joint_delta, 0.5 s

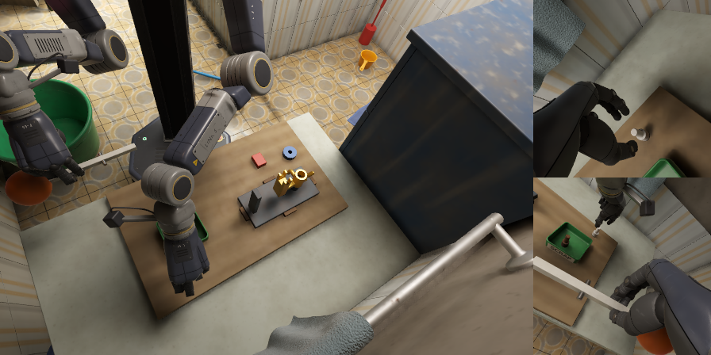R joints -42 28 50 109 -1 -96 -35, 484 -138 203, 0 0 -100, 91 42 0, 7, tips 16 33 125, 25 54 126, 7 55 126, -10 43 56, -22 42 51. L joints 0 54 -48 42 10 -59 48, 687 71 97, 0 1 -100, -99 -17 0, 38, tips 15 -20 125, 24 -73 126, 7 -74 126, -10 -40 66, -22 -39 59. Torso joints 637. Base. Camera 805 140 783, -44 18 -88, 12 98 15

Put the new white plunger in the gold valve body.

R501501499500499499500493t503518494i497490496m499491496r500500500l501499501 L502498481487507519512486t500493500i500507500m500507500r500500500l500500500 B500500500
